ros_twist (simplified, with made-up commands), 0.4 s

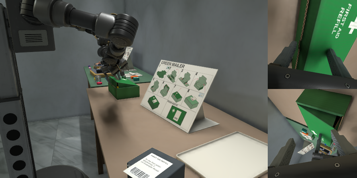R 516 -66 961, 51 60 -61, -80 7 -60, 79. L 518 91 886, 31 -2 -95, 95 -8 31, 68. Base. Camera 50 -1242 1200, 41 88 -26, 90 -43 -2

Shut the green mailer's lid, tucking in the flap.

right_twist: {linear: {x: 0.000, y: 0.000, z: 0.000}, angular: {x: 0.00, y: 0.00, z: 0.00}}
right_gripper: {position: 0.079}
left_twist: {linear: {x: -0.019, y: 0.002, z: -0.037}, angular: {x: 0.04, y: 0.60, z: 0.00}}
left_gripper: {position: 0.072}
cmd_vel: {linear: {x: 0.000, y: 0.000}, angular: {z: 0.000}}
